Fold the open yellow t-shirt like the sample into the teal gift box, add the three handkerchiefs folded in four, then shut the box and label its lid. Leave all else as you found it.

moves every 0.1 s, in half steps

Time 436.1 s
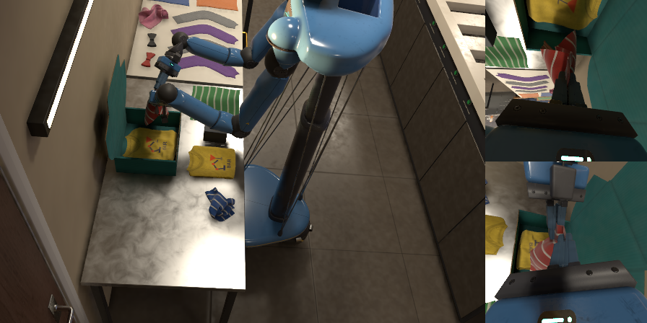C551 R453835598465548420419441500002e550825652 L454847590476581553403478490007e541831553

R502502510473498506500 L502494500472498504500
R502502510473498506500 L502494500472496504500
R504504510474496504500 L500494500475496506500
R502504510474496504500 L500494500475498506500
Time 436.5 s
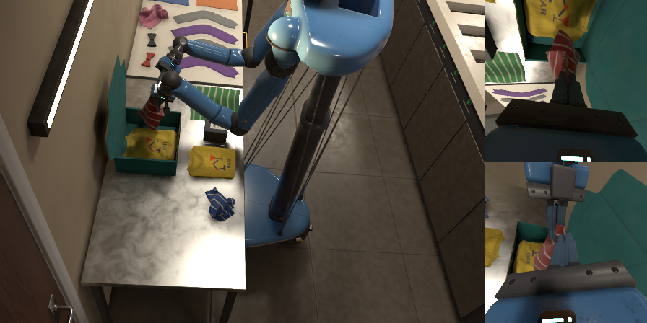C551 R453836600466530411421439510002e553826654 L454846590472589535404473493007e540831556

R501504508473496506500 L502494500472498504500
R501504506473498506500 L502494500472496504500
R501504508472498504500 L500494498472496504500
R503504506472496504500 L502494498472496504500
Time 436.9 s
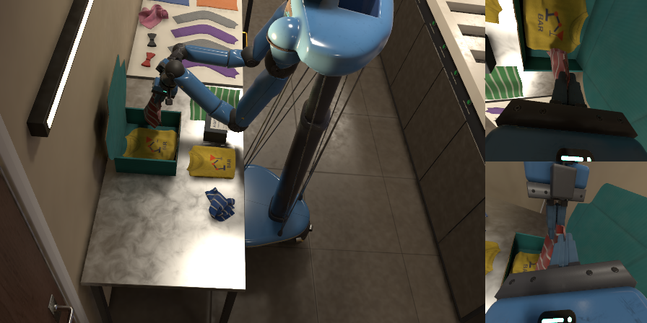C551 R453837602467509406423439521002e553826656 L454845590469594515405469497007e538830559

R501504506475496506500 L502494500475496506500
R501504506478498503500 L500496500479498505500
R501504504484500502500 L500496500484498502500
hold
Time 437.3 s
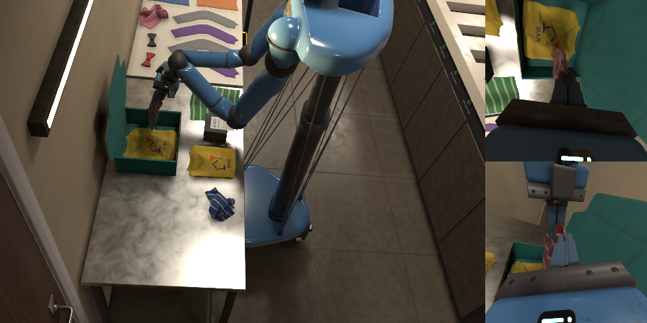C551 R453838603468494405425441529002e551825657 L454844590466594501406466500007e537830563

L502500500498500500500
hold
hold
hold
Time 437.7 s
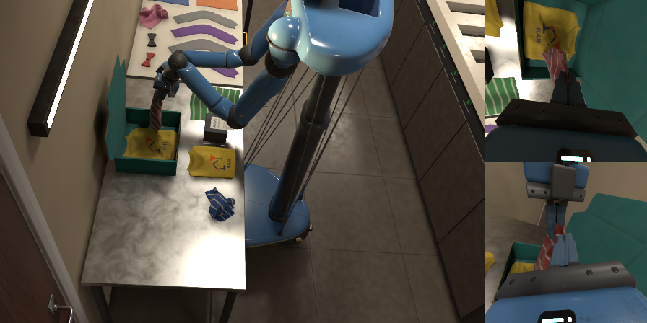C551 R453838603468494405425441529002e551825657 L454844590466594500406466500007e538830563

hold
hold
hold
hold
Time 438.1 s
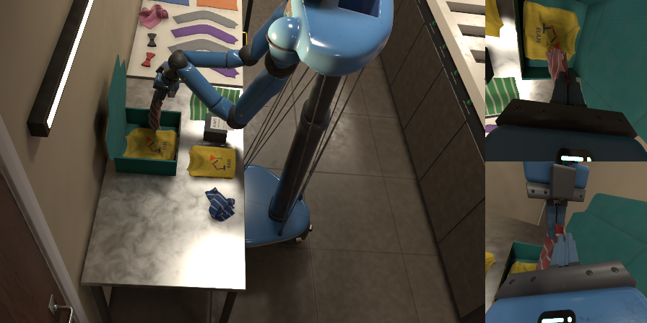C551 R453838603468494405425441529002e551825657 L454844590466594500406466500007e538830563

hold
hold
hold
hold
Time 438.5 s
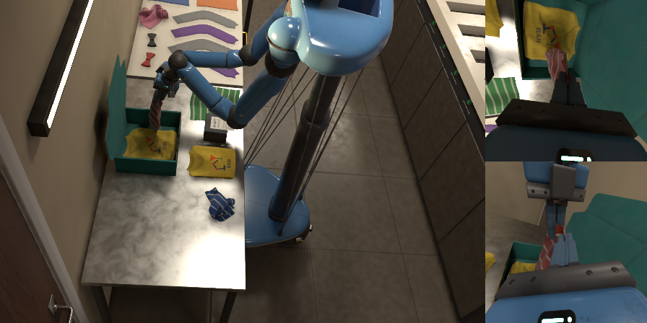C551 R453838603468494405425441529002e551825657 L454844590466594500406466500007e538830563

hold
hold
hold
hold
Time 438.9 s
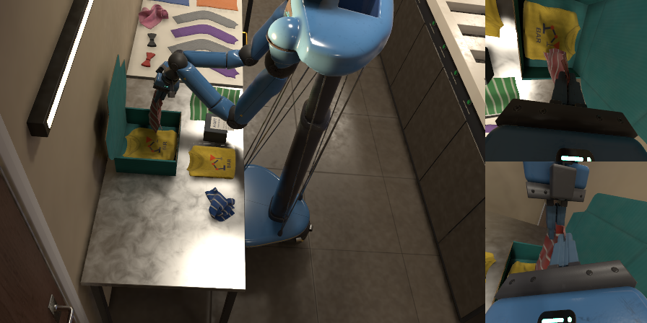C551 R453838603468494405425441529002e551825657 L454844590466594500406466500007e538830563

hold
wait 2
R500500500500498500518
hold
R500498500
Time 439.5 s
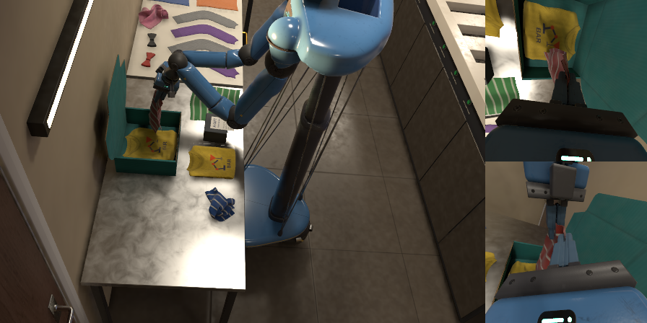C551 R453838603469494405424441528005e550825657 L454844590466594500406466500007e538830563

hold
hold
hold
hold
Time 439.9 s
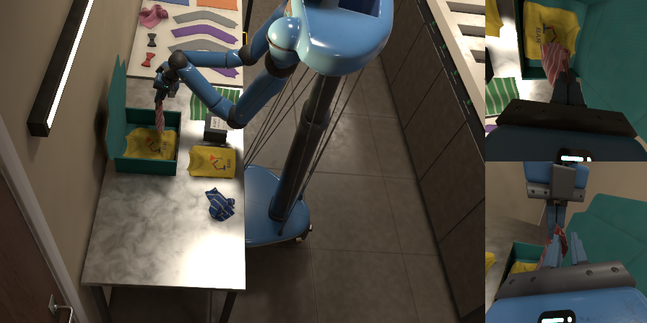C551 R453838603469494405424441528020e550825657 L454844590466594500406466500007e538830563

hold
hold
hold
hold
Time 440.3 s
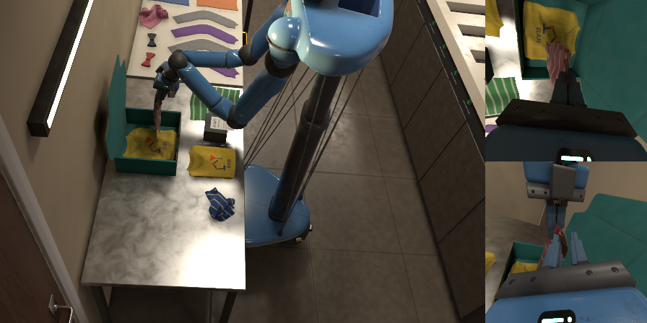C551 R453838603469494405424441528020e550825657 L454844590466594500406466500007e538830563

hold
R504500514
R510500527
R514502538500502498500
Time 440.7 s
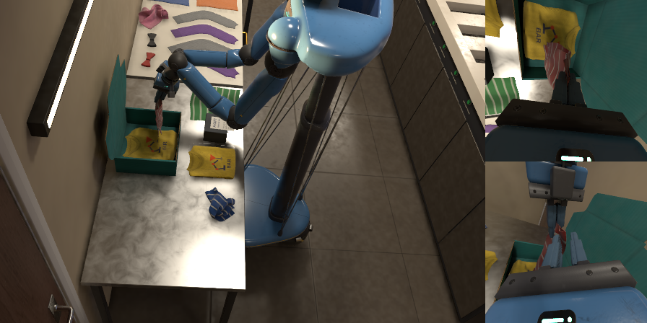C551 R454838605469494405425441528020e551826658 L454844590466594500406466500007e538830563

R517504546499504494500
R519506544501506484500
R516508540504510471500
R518510536505512467500
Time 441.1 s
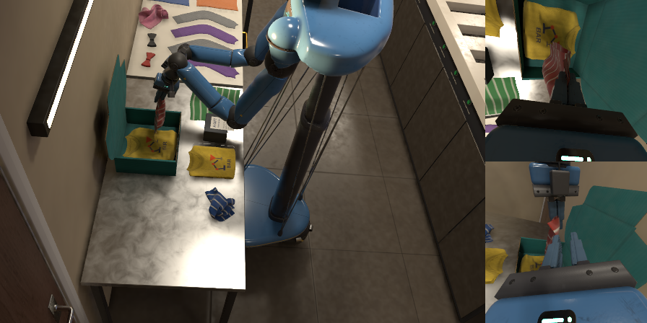C551 R458839615464500407419450532020e558828660 L454844590466594500406466500007e538830563

R517510534505514467500
R517510534503514465500
R519510531503514465500
R520510527505512467500
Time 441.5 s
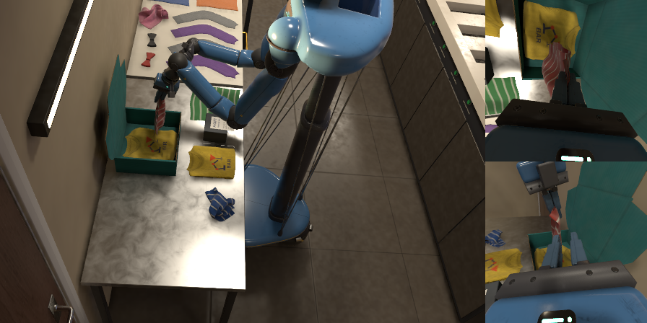C551 R462841623456514411413472539020e566831660 L454844590466594500406466500007e538830563

R520512525505512467500
R521514521505514465500
R521512515503514467500
R518510509502510473500
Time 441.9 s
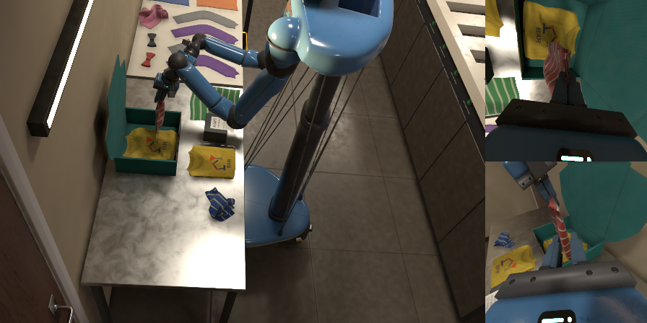C551 R466844627452528417412493548020e572833660 L454844590466594500406466500007e538830563

R513506506503506481500
R507504503502504490500
R502502500
hold
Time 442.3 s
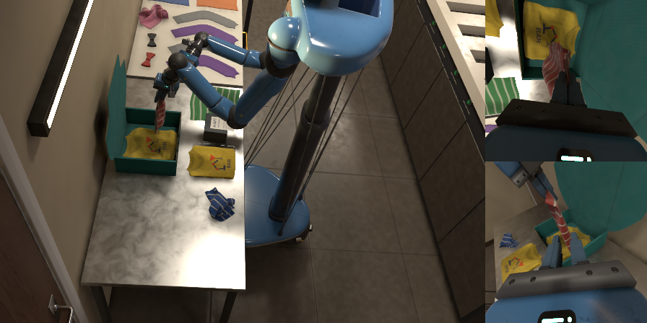C551 R468845628452534419414500551020e574833659 L454844590466594500406466500007e538830563

hold
hold
hold
hold
hold
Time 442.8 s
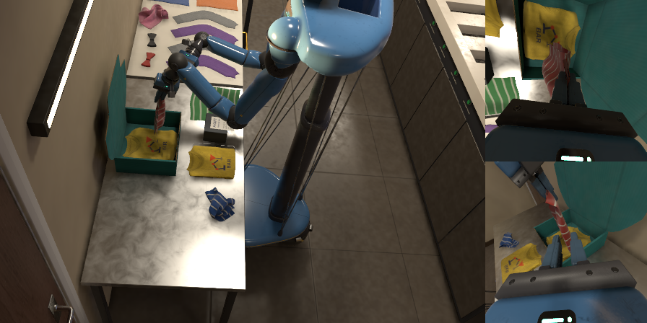C551 R468845628452534419414500551020e574833659 L454844590466594500406466500007e538830563

hold
hold
hold
hold
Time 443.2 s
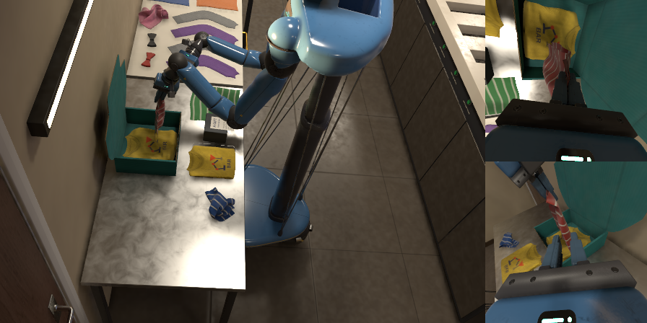C551 R468845628452534419414500551020e574833659 L454844590466594500406466500007e538830563

hold
L509500493
L520504485
L524508482
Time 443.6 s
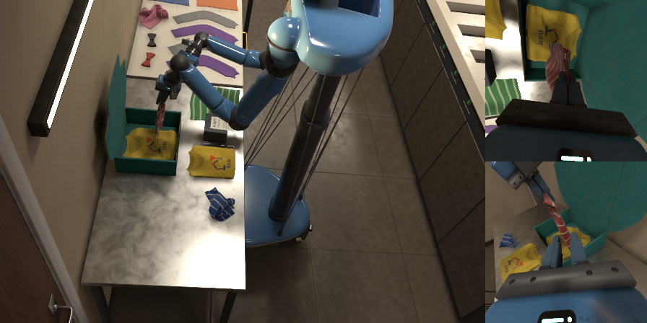C551 R468845628452534419414500551020e574833659 L457845588466594500406466500007e540831562

L524512482
L514518488
L503524493
L490528498
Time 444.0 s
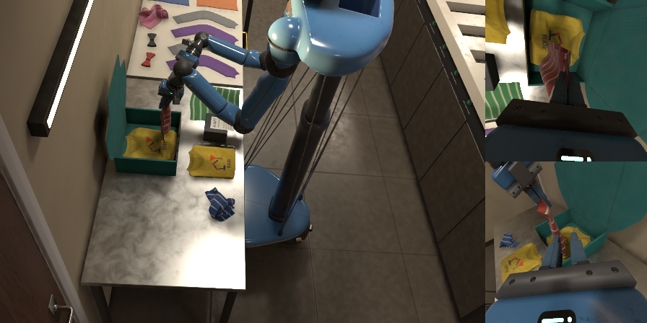C551 R468845628452534419414500551020e574833659 L459849585466594500406466500007e544832559

L482528499
L474522500
L470516501
L470514501
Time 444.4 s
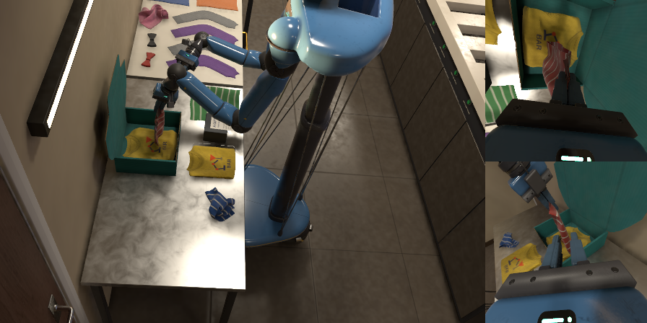C551 R468845628452534419414500551020e574833659 L453854585466594500406466500007e542831560

L470514501
L468516501500500502500
L468516501501500504500
L470518501499500504500
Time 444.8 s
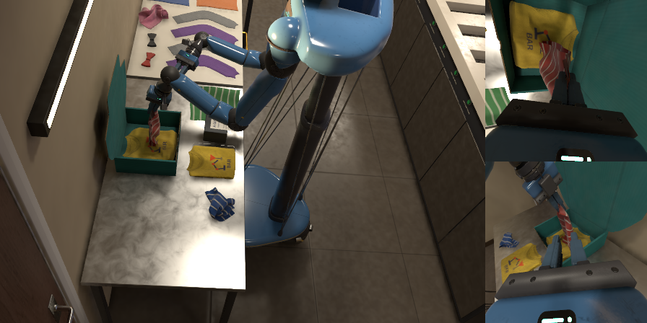C551 R468845628452534419414500551020e574833659 L446858585465594500406465500007e538830560

L472518500499500504500
L472518500501500506500
L472518500501500506500
L472518500
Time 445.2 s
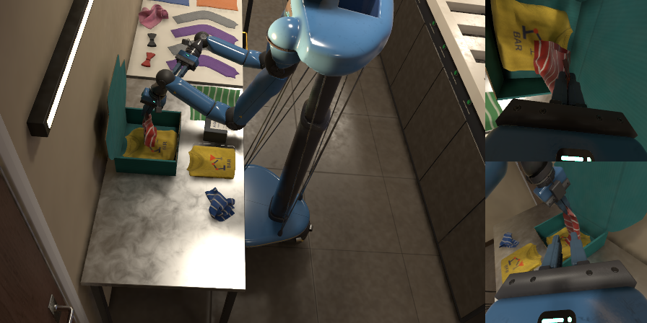C551 R468845628452534419414500551020e574833659 L440862585462592500408462500007e536829561

L472520500501500506500
L472522500
L474522500499500506500
L474520500499500506500
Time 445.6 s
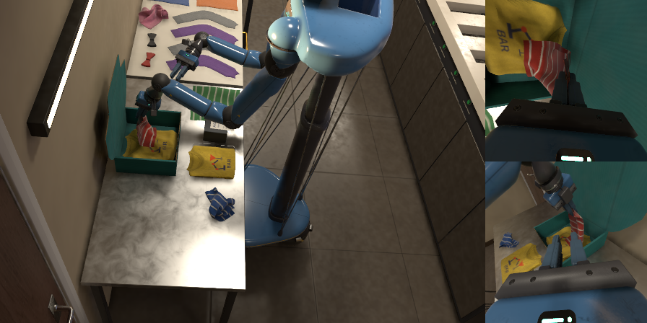C551 R468845628452534419414500551020e574833659 L433867586458591500409458500007e533828561

L476522500501500506500
L476524500501500506500
L478526499499500506500
L480526499499500506500
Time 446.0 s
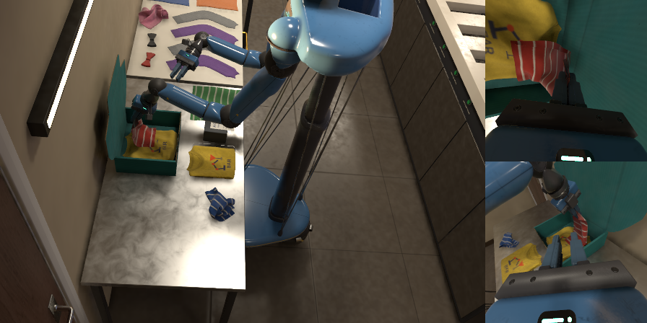C551 R468845628452534419414500551020e574833659 L428873585454589500411454500007e531828562

L482528501501500506500
L484528500501500506500
L488528500
L492524501501502504500
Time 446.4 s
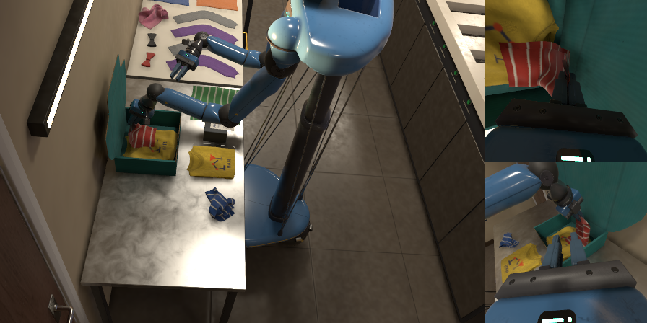C551 R468845628452534419414500551020e574833659 L425879585452587500413452500007e530827562

L494518501
L498510500500500502500
hold
L502500500
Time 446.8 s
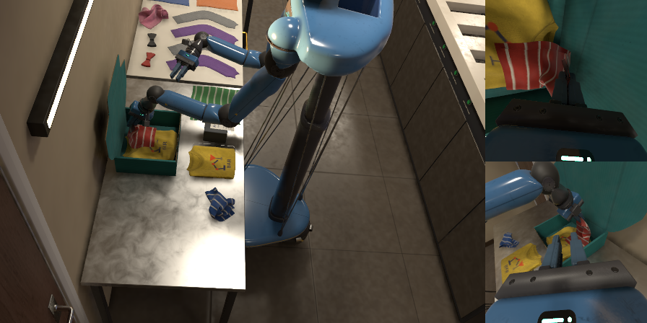C551 R468845628452534419414500551020e574833659 L424881586450587501413450500007e530827562

hold
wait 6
L500504500499500504500
L500512500499500508500
L498518500500500510500
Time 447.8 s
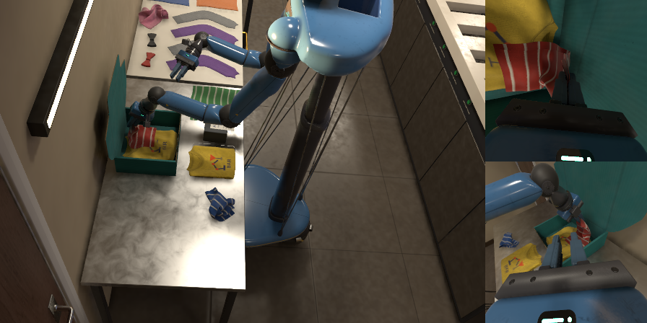C551 R468845628452534419414500551020e574833659 L424883585448585500415448500007e531828562

L498520500500500514500
L502520500500500514500
L506520501500500510500
L512518502502500510500
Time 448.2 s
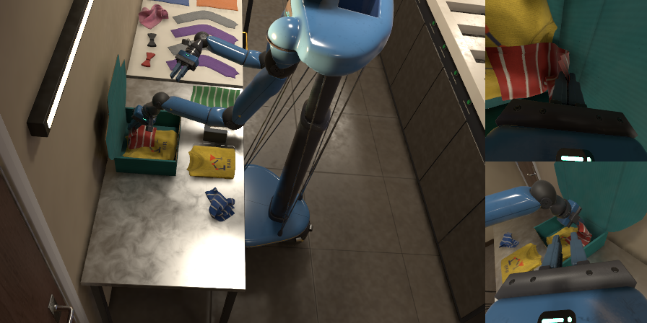C551 R468845628452534419414500551020e574833659 L424887586440580500420440500007e534829561

L518518501501500508500
L520516501501500508500
L522514501499500506500
L523512503499500506500
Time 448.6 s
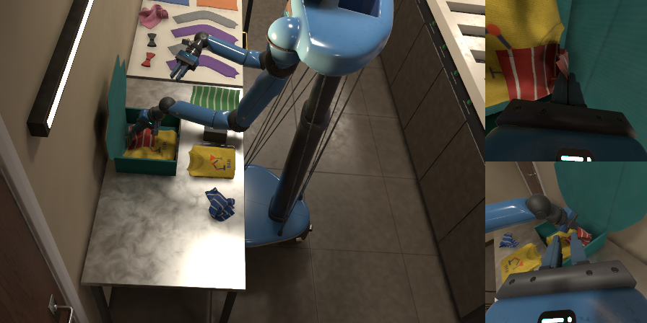C551 R468845628452534419414500551020e574833659 L428891586436577500423436500007e540831560

L523512503
L520512501501500504500
L522514501
L520514501500500502500
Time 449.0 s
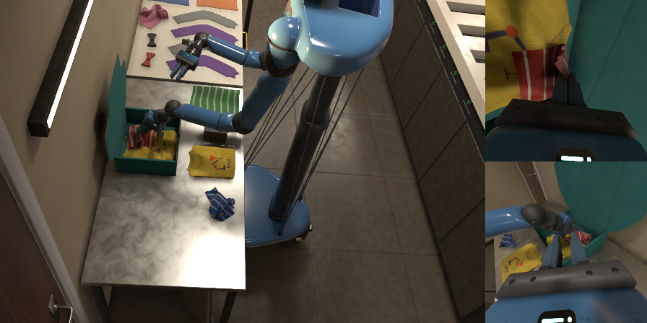C551 R468845628452534419414500551020e574833659 L433894586434575500425434500007e545832559

L520516501500500502500
L519518503
L519518503
L514516502
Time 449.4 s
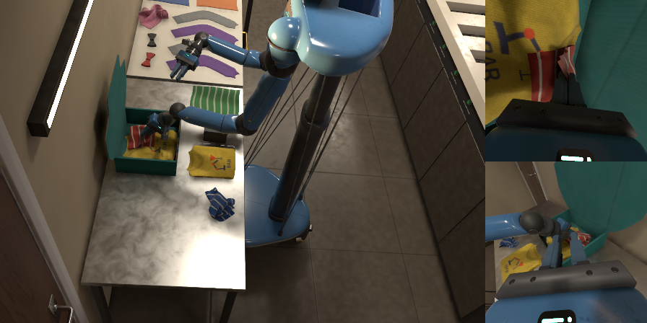C551 R468845628452534419414500551020e574833659 L437898587433574500426433500007e548833558

L508510501
L504504499
L502502500
hold
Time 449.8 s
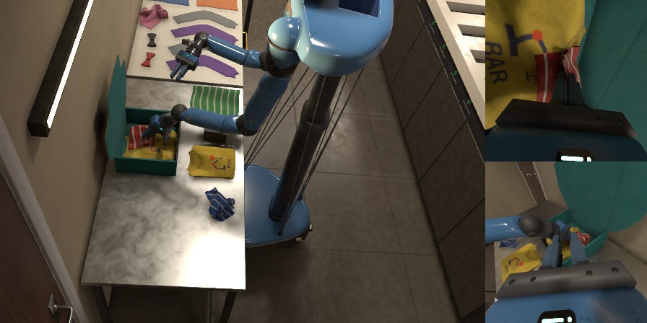C551 R468845628452534419414500551020e574833659 L439899587433574500426433500007e549833558

hold
hold
L501500504
L503502506
L504506510
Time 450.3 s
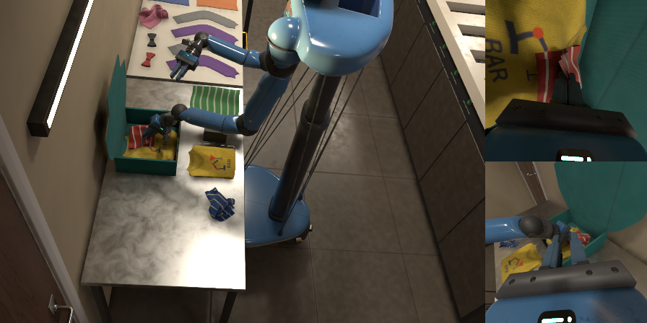C551 R468845628452534419414500551020e574833659 L439900588433574500426433500007e549833558

L506508511
L504506510
L503504506
hold
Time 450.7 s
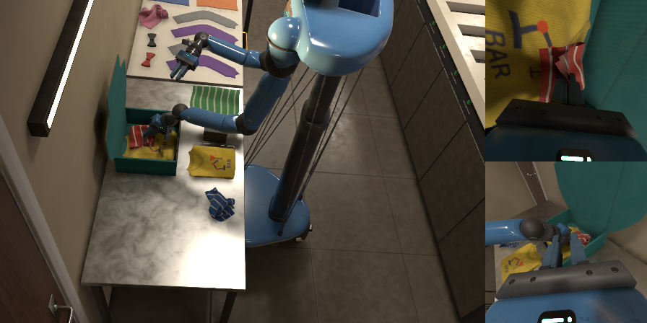C551 R468845628452534419414500551020e574833659 L440901590433574500426433500007e548833558

hold
L500500500
hold
L500500500500500500512
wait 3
